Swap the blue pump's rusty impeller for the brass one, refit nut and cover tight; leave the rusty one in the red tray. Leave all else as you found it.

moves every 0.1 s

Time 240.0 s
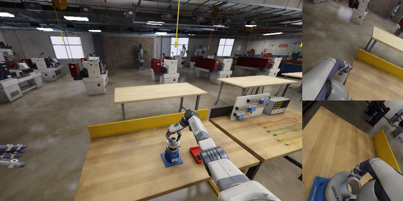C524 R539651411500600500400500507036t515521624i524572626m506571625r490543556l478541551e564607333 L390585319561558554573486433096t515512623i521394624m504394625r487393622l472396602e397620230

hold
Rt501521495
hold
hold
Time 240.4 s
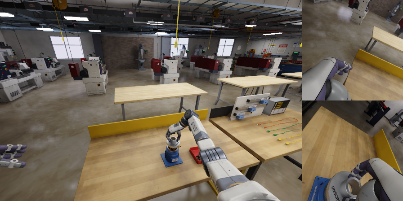C524 R539651412500600500400500507036t515521624i524572626m506571625r490543556l478541551e564607333 L390585319561558554573486433096t515512623i521394624m504394625r487393622l472396602e397620230

hold
R499501500
R498502501
R498504501
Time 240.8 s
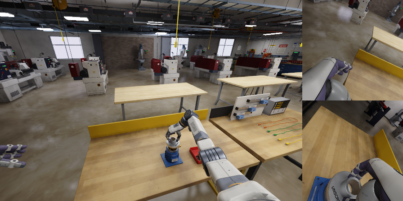C524 R538651412500600500400500507036t515521624i524572626m506571625r490543556l478541551e563607333 L390585319561558554573486433096t515512623i521394624m504394625r487393622l472396602e397620230

R499505500
R500506500
R500506500
R500505500
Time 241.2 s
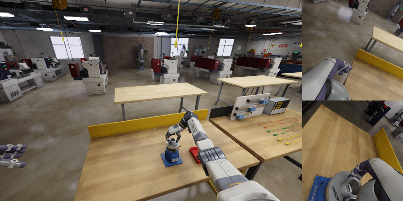C524 R538654412500600500400500507036t515521624i524572626m506571625r490543556l478541551e563607333 L390585319561558554573486433096t515512623i521394624m504394625r487393622l472396602e397620230

R500505499
R500505499
R500505500
R500505500
